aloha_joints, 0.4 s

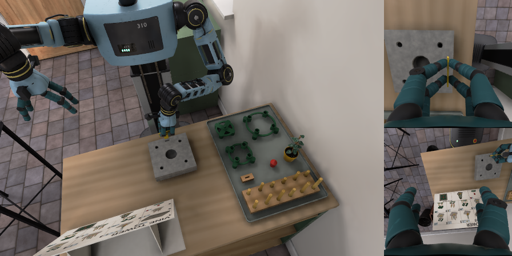R joints 124 53 -97 97 114 -108 -43, 443 -251 445, 0 0 -100, 0 100 0, 112, tips 19 -66 131, 19 66 131, -19 66 131, -19 -66 131. L joints 17 23 -45 121 38 -102 65, 347 43 105, 3 -23 -97, -99 -13 0, 0, tips 19 7 131, 19 -7 131, -19 -8 131, -19 7 131. Torso joints 771. Base. Camera 960 114 951, -59 4 -81, 16 99 -6
[0.302, 0.405, -0.782, 2.118, 0.656, -1.779, 1.143, 0.00, 0.019, 0.007, 0.131, 0.019, -0.007, 0.131, -0.019, -0.008, 0.131, -0.019, 0.007, 0.131, 2.172, 0.929, -1.687, 1.697, 1.982, -1.887, -0.759, 1.00, 0.019, -0.066, 0.131, 0.019, 0.066, 0.131, -0.019, 0.066, 0.131, -0.019, -0.066, 0.131, 0.771, 0.000, 0.000, 0.000]

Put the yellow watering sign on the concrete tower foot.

[0.287, 0.408, -0.792, 2.106, 0.644, -1.750, 1.135, 0.00, 0.019, -0.001, 0.127, 0.019, 0.005, 0.124, -0.019, 0.004, 0.126, -0.019, -0.005, 0.125, 2.172, 0.930, -1.687, 1.697, 1.982, -1.886, -0.759, 1.00, 0.019, -0.066, 0.131, 0.019, 0.066, 0.131, -0.019, 0.066, 0.131, -0.019, -0.066, 0.131, 0.771, 0.000, 0.000, 0.000]
